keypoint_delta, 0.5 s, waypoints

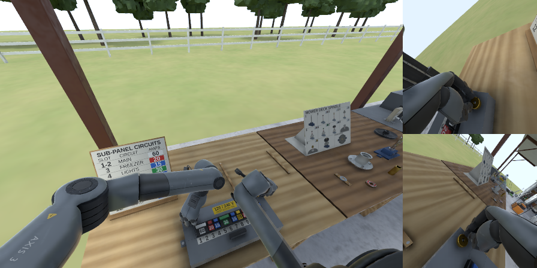R 271 632 367, 1 100 1, 86 -1 51, 0, tips 14 52 118, 24 54 125, 6 55 124, -14 43 56. L -49 632 262, 1 100 0, 48 0 88, 0, tips 12 -43 118, 25 -63 126, 6 -48 121, -13 -40 59. Base. Camera 708, 0 61 79, 100 0 0

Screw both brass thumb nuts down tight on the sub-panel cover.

R489504502498499496498500497t511535473i498470484m500473484r500500500 L493504507501499499494499504t513460475i497539482m500523486r500498498 B500500500
